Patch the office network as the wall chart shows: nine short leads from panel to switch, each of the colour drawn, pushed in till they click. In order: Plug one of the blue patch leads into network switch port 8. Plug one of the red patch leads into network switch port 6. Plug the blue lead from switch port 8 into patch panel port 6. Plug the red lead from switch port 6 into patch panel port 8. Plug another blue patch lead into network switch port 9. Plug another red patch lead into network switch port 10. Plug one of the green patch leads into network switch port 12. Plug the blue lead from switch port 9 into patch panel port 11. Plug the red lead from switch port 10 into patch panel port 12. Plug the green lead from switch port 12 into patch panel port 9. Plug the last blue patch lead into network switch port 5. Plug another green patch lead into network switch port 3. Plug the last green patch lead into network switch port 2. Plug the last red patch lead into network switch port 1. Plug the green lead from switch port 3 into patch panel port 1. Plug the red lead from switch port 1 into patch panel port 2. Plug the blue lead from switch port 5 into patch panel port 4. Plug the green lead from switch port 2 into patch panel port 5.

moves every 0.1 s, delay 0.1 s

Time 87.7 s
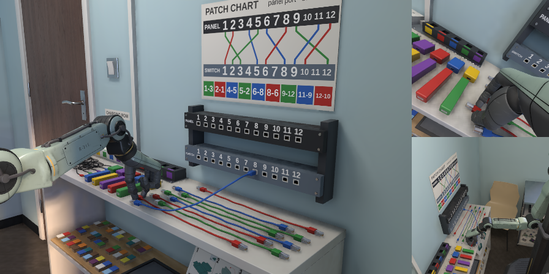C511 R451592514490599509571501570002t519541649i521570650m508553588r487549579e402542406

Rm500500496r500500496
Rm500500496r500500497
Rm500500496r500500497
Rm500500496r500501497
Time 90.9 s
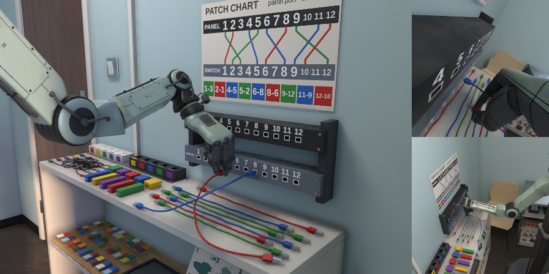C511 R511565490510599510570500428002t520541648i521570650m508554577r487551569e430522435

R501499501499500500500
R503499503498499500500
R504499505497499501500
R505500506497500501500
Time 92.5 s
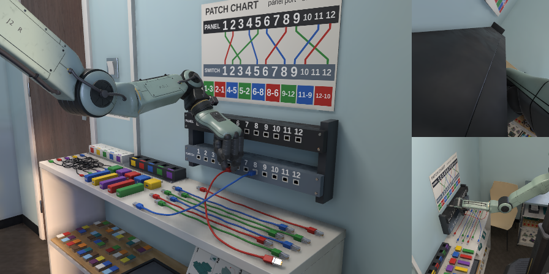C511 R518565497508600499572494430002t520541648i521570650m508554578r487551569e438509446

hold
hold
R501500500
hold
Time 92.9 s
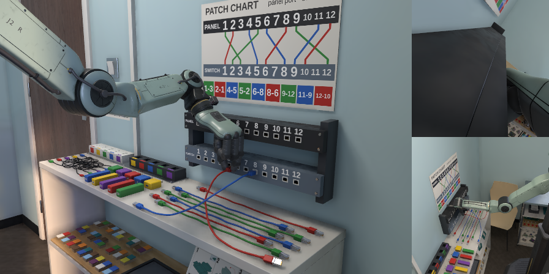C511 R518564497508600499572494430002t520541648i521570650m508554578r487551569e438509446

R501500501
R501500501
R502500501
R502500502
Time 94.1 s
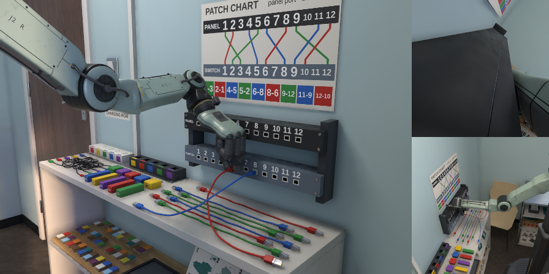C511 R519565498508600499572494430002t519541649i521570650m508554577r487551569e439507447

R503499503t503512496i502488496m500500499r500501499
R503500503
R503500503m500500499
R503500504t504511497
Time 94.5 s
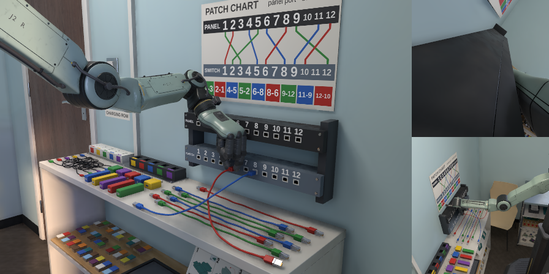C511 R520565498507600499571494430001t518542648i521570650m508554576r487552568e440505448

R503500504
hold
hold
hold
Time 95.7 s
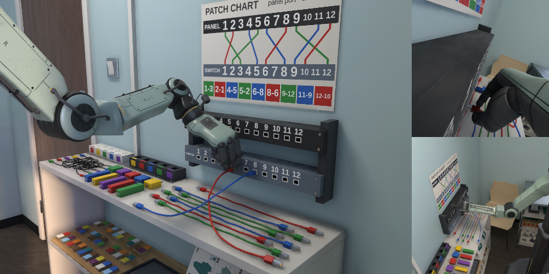C511 R518565497537590523564494423005t519539648i521572650m508554576r487552568e426524434

R491507493522506477500i499504500m500500501r500499501
R491507494520506479500m500498505r500498505
R493506495517505482500i500501500m500499509r500499506
R496503497510503490500t501499500m500499505r500499506
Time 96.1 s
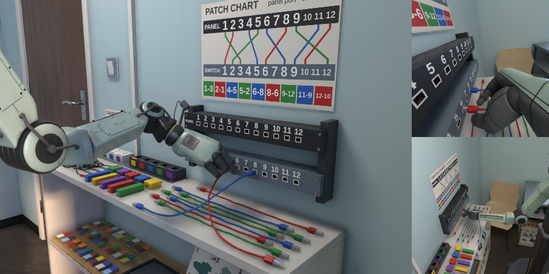C511 R516567495564565542556499417009t519536648i521577650m508552581r487550572e415534422

R498502499503501497500m500500503r500499506
R500500501m500500503r500498505
Rr500499504
Rt500501500i500498500m499500506
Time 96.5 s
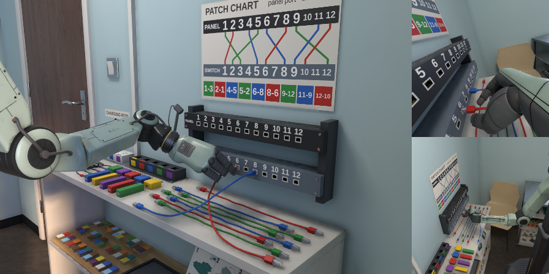C511 R516567495566562543555500417010t519535648i521577650m508552585r487549578e414535421

Rt500504500i500495500
hold
Rt500504500i501495500
Rt500503500i501495500
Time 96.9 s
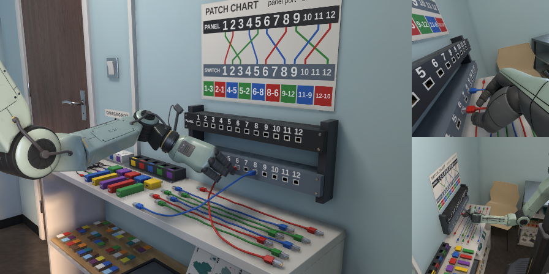C511 R516567495566562543555500417004t520539648i521572650m507552590r487549579e415535421

Rt500503500i501495500
Rt500503500i500495500
Rt499503500i500495500
Rt500504500i500499500
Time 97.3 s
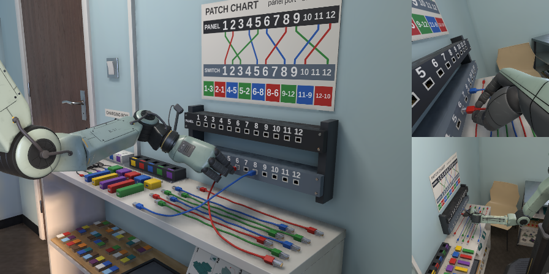C511 R516567495566562543555500417000t519542649i522568651m507552590r487549579e415535421

Rt501508498i502490497m500500499
Rt502521493i504477491m501500497r500500497
Rm501500496
Rm500500496r500500496
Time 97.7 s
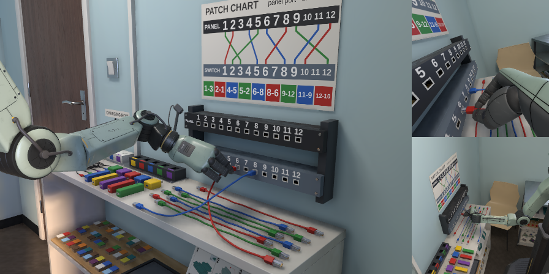C511 R515567495566562543555500417000t519545648i522564650m508552587r487549577e414535421

Rt502520493i504479491m500500496r500500497
Rt502521492i504478490m500500496r500500497
R502500502t502518494i503481493m500500496r500500497
R504500503t503521492i504477490m500500496r500501497
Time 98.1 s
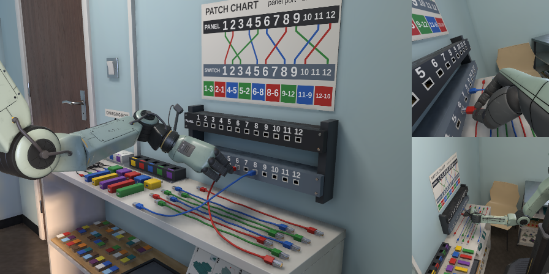C511 R516567495566562543555500416000t519545648i523564650m508552582r487549573e415535421

R506500506t503524491i504475489m500500496r500501497
R508500508t504525490i505473488r500501497
R510500510t504526489i505472487m500501498
R511500513t505527489i505471487r500501499
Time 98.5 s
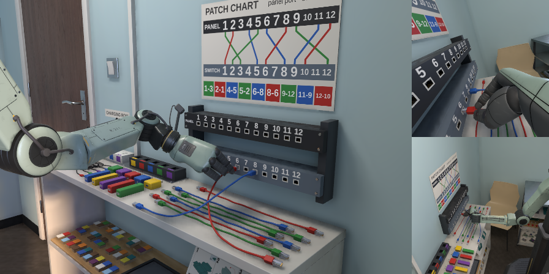C511 R517567495566562542554499416000t517547648i522565651m508553578r487550570e416534422

R512501515t506525490m500501500
R512501516t506520493i505475490m500500501
R512501516t505514495i503479492m500500502r500500501
Rt505509497i503483494m500500503r500499502
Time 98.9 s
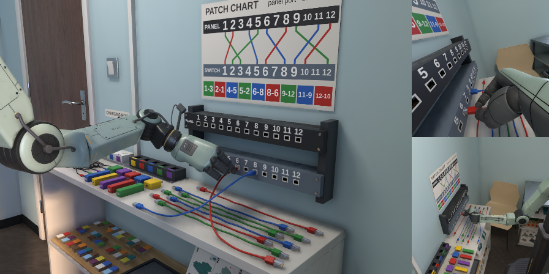C511 R517567496566563542554499416000t515549647i521567651m508553579r487551570e417533424

R512502515t505504499i502488496m500500503r500499503
Rt505503500i502489497m500499504r500499504
hold
hold
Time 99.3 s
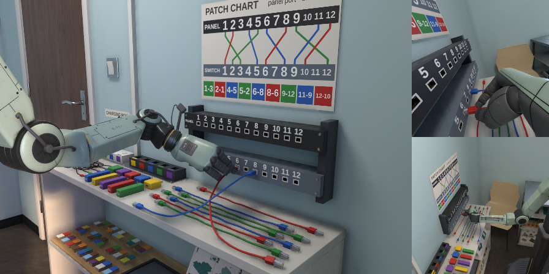C511 R517567496566562542554499416000t514549647i521570652m508553582r487549573e417533424

Ri503484496m500500502r500500502
Rt509503500i503482495
Rt510503500i503480494r500500501
hold
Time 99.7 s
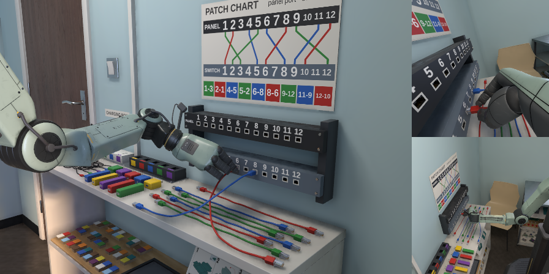C511 R518567497566562542555500416000t510551646i521573653m508552585r487549575e417533424

Rt510505500i503478494m500500499r500500499
Rt510506499i504477493
Rt510507499
R508503509t511508499i504476493m500500499r500500499
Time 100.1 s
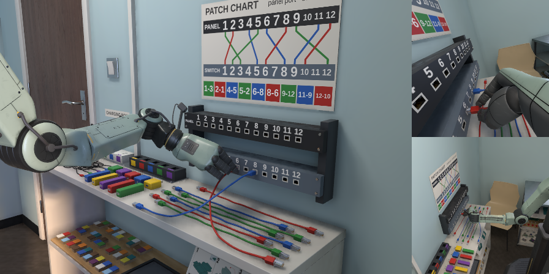C511 R518567497566562542554500416000t510549646i521571652m508552584r487549575e417533424

R504502506t510505500i502484495m500500501r500500501
R499500502499500499500t510496502i501495497m500500503r500499503
R498501501499502499500t509489502i500504498m500500506r500499505
R498502499500504499500t509489502i500507498
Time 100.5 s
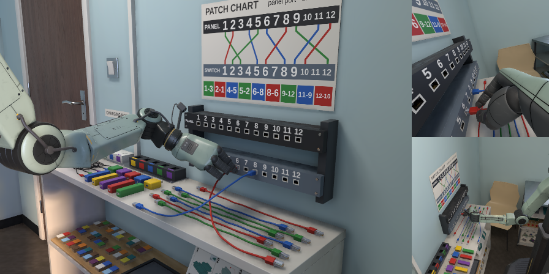C511 R517567496566563541554499416000t513546647i521570651m508552587r487548577e416533423

R498502498501504499500t508489502i499507498
R498502497501504500500t503495501r500500501
R499501498501503500500t500499500i499501500
Rt499501500i500499501
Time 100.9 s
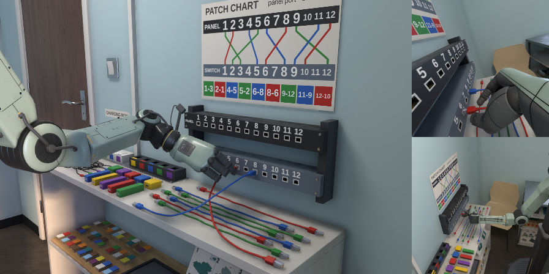C511 R516567495569561539549500413010t521535649i521577649m508552590r487548580e416533425

hold
hold
Rt499501500i500498500
Rt499505500i500495500
Rt500505500i501494500
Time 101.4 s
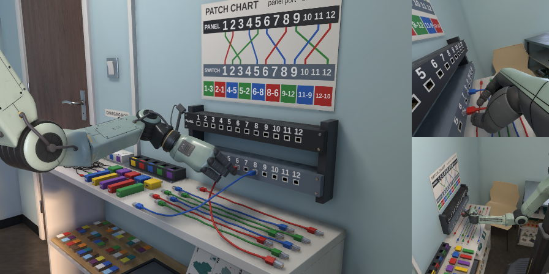C511 R516567495569561539549500413007t519538649i521574650m508552590r487548580e416533425

Rt500505500i501494500
Rt500505500i501494500
Rt500505500i500494500
Rt501506498i501493498
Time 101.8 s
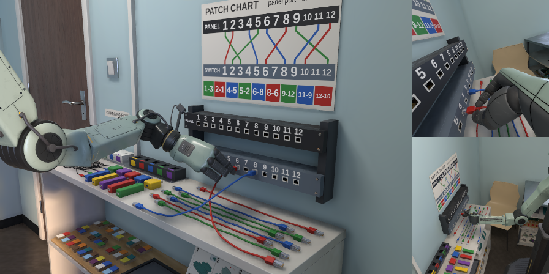C511 R516567495569561539549500413000t519542649i522569651m508552590r487548580e416533425

Rt502523492i504477491m500500497r500500497
R500500500t504537484i507463482m500499496r500500496
Rt505542480i508460478
Rt508537482m500500496r500500496
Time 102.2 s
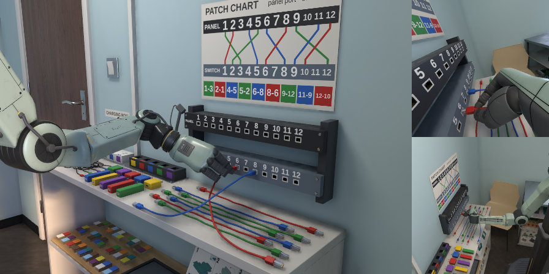C511 R516568495569562539549500413000t515549647i523562650m508552586r487548576e416533424

Rt508532485i506467482m500500496
Rt509532483i507466480m500500496r500500497
R501498504m500500496r500501497
R502498506t509533484m500500496r500501497
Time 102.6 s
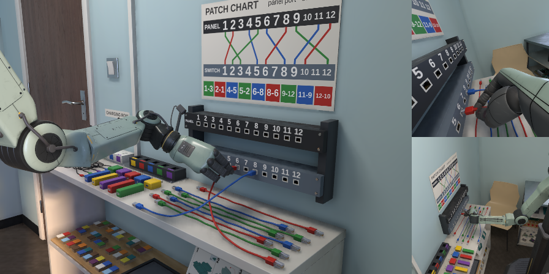C511 R517568495569562538548500413000t513551646i523561649m508552581r487549572e416533425

R504498507m500500496r500501497
R506498510m500501497r500501497
R509498513m500501498
R510498515t511532484m500502498r500501498
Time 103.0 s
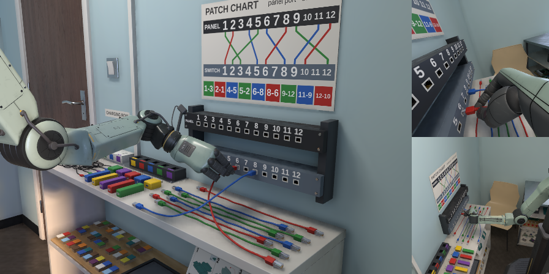C511 R517568496569562537548500412000t513552646i523561649m508553577r487550569e417531427

R511498515r500502499
R511497516i507466481
R512496516t511530485
Rt510525489i506470485
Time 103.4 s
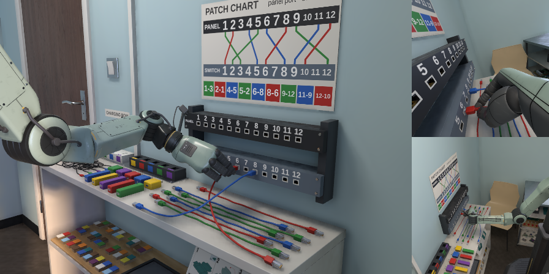C511 R518568496569562537547499412000t512553645i523561649m508554576r487552568e418530428

Rt510521492i505475488m500500501r500499501
Rt510516494i504479491m500499502
R512497516t509511496i503483493m500499503r500499502
Rt508507499i502488496m500499504r500499503
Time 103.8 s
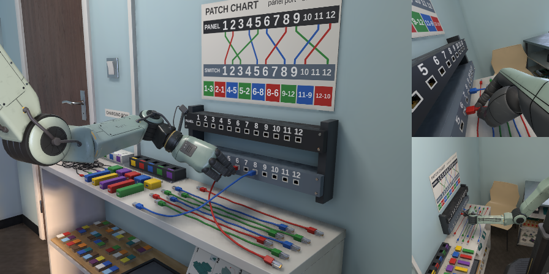C511 R518568496569562536547499412000t512553646i522562650m508553578r487551569e418530428

Rt508502501i501493498m500500504r500499503
Rt508500501i501495498m500500504r500499504
hold
Rt509502500i502488497m500499503r500499503
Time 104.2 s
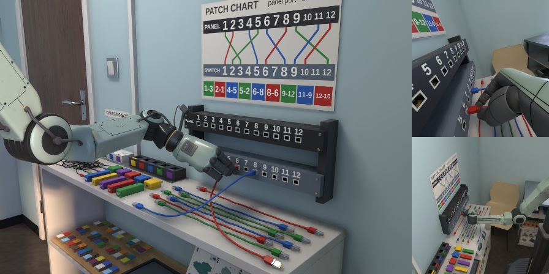C511 R519568498569562537548499412000t509553645i522567651m508553582r487550573e419530429

Rt511502501i502487497
Ri502485496
Rt512504500i503484495
hold
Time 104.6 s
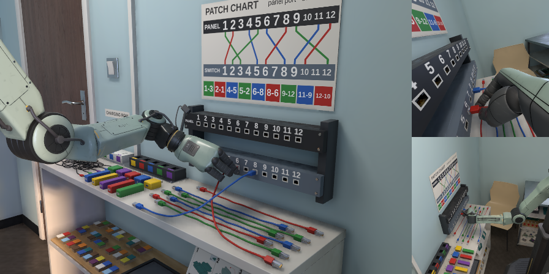C511 R520568498569562538548499412000t508553645i522566651m508552584r487549575e419530429

Rt512507499i503483494m500500499r500500499
hold
R504497507i502482494
R498498500500500500500t511500501i501490496m500500501r500500501
R493499494499501500500t509489503i499503499m500500504r500499504
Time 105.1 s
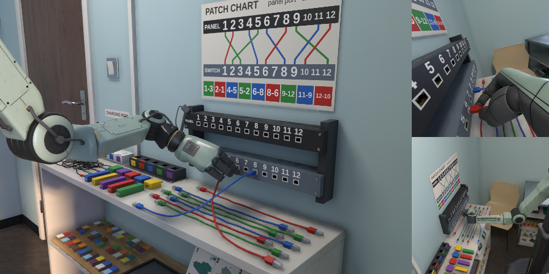C511 R519568498569562538548500412000t509553645i522567651m508552583r487549574e419530428

R492498494t508483503i499511499m500500506r500499505
R492494497501499499500t508483502i499514499r500500505
R492488498t507484501i499511499
R489485497500498500500t504493500i499504500r500500501
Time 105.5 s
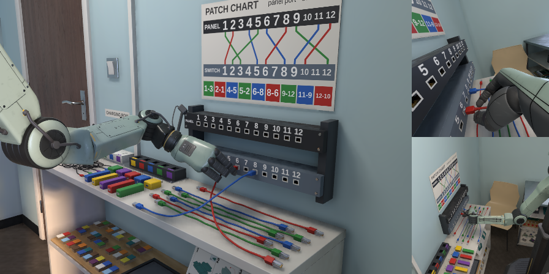C511 R516567496569562538549499413009t519536649i521577650m508552589r487548580e416532425

R485484496498495502500t500499500
R480485495496491503500t499502500
R476493495492484505500i500499500
R473501495488478507500t499502500
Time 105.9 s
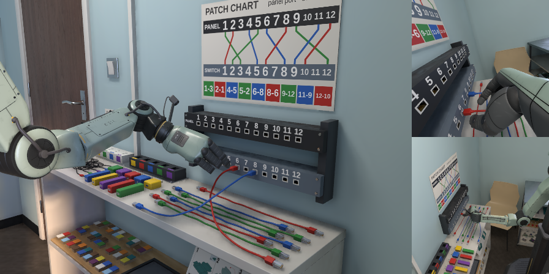C511 R510561495564565541555498417014t520532649i520579650m508552590r487548580e412536420

R473508496486473507500
R473513497485470507500
R472515497484469506500
R470515498484469505500
